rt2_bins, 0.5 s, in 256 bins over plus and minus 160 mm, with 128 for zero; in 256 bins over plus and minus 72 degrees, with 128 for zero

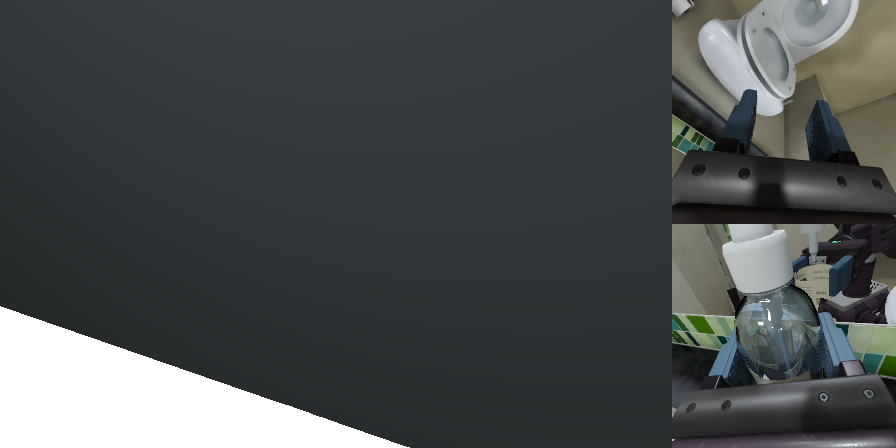R 740 -504 125, 90 -45 0, -45 -89 1, 61. L 583 -102 275, 0 0 -100, -9 100 0, 50. Camera 1535 -676 911, -80 24 -55, 32 95 -5

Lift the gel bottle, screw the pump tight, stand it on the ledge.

0 133 126 119 128 128 127 106 128 128 128 128 128 128 120
